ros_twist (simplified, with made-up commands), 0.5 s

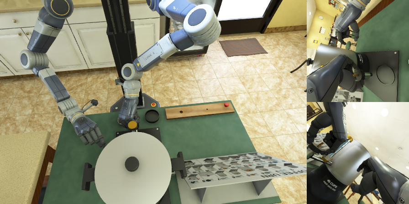R 570 -81 186, 68 41 -61, 40 49 77, 27, tips 15 18 124, 15 76 125, 6 43 74, -10 40 66, -22 39 60. L 483 51 166, 27 32 -91, -76 65 0, 18, tips 15 -24 124, 15 -69 125, 7 -44 70, -10 -40 63, -21 -39 56. Base. Camera 830 113 807, -59 4 -81, 10 100 -2

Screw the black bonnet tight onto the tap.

right_twist: {linear: {x: -0.001, y: 0.001, z: 0.000}, angular: {x: 0.00, y: 0.00, z: 0.00}}
right_gripper: {position: 0.027}
right_thumb: {thumb_x: 0.000, thumb_y: 0.000, thumb_z: 0.000}
right_index: {index_x: 0.000, index_y: 0.000, index_z: 0.000}
right_middle: {middle_x: 0.000, middle_y: 0.000, middle_z: 0.000}
right_ring: {ring_x: 0.000, ring_y: 0.000, ring_z: 0.000}
right_little: {little_x: 0.000, little_y: 0.000, little_z: 0.000}
left_twist: {linear: {x: 0.000, y: 0.003, z: -0.001}, angular: {x: 0.00, y: 0.00, z: -1.86}}
left_gripper: {position: 0.003}
left_thumb: {thumb_x: 0.000, thumb_y: 0.000, thumb_z: 0.000}
left_index: {index_x: 0.000, index_y: 0.000, index_z: 0.000}
left_middle: {middle_x: 0.000, middle_y: 0.000, middle_z: -0.008}
left_ring: {ring_x: 0.000, ring_y: -0.001, ring_z: -0.006}
left_little: {little_x: -0.001, little_y: -0.001, little_z: -0.005}
cmd_vel: {linear: {x: 0.000, y: 0.000}, angular: {z: 0.000}}
